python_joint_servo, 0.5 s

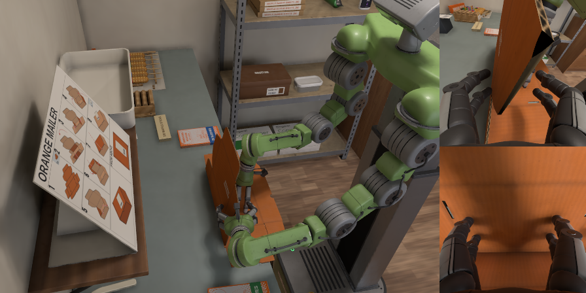R joints -20 -27 78 54 35 -117 -31, 485 -64 798, 19 0 -98, 1 100 0, 126, tips 19 -75 146, 18 75 147, -18 71 148, -18 -70 148. L joints 11 12 36 49 126 -146 62, 524 67 876, -15 -90 -40, -99 12 9, 76, tips 18 46 147, 18 -46 146, -18 -46 147, -18 46 146. Torso joints 643. Base. Camera 785 866 1889, -18 -73 -66, -98 21 3
right.servo_j([-0.355, -0.470, 1.362, 0.941, 0.616, -2.036, -0.535])
right.gripper.move(0.126)
right.move_thumb(0.019, -0.075, 0.146)
right.move_index(0.018, 0.075, 0.147)
right.move_middle(-0.018, 0.071, 0.148)
right.move_ring(-0.018, -0.070, 0.148)
left.servo_j([0.196, 0.209, 0.620, 0.858, 2.191, -2.541, 1.080])
left.gripper.move(0.076)
left.move_thumb(0.018, 0.046, 0.147)
left.move_index(0.018, -0.046, 0.146)
left.move_middle(-0.018, -0.046, 0.147)
left.move_ring(-0.018, 0.046, 0.146)
torso.move(0.643)
base.move(0.000, 0.000, 0.000)

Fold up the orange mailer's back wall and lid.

right.servo_j([-0.413, -0.648, 1.250, 1.244, 0.381, -1.760, -0.611])
right.gripper.move(0.119)
right.move_thumb(0.018, -0.074, 0.147)
right.move_index(0.018, 0.072, 0.148)
right.move_middle(-0.018, 0.074, 0.147)
right.move_ring(-0.018, -0.073, 0.147)
left.servo_j([0.124, 0.257, 0.723, 0.723, 2.198, -2.897, 0.937])
left.gripper.move(0.088)
left.move_thumb(0.018, 0.053, 0.147)
left.move_index(0.018, -0.054, 0.146)
left.move_middle(-0.018, -0.052, 0.147)
left.move_ring(-0.018, 0.053, 0.147)
